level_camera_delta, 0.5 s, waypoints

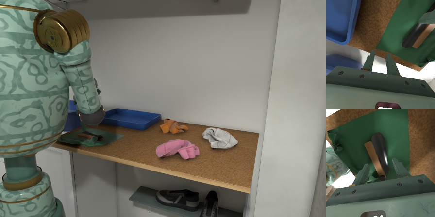R -357 385 1119, -1 100 1, 52 0 86, 66. L -425 367 1249, 0 100 0, -23 0 -97, 32. Base. Camera 440, 0 25 97, 100 -1 0

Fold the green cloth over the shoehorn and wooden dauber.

R574492511500568501500 L508511499500443500500 B500500500
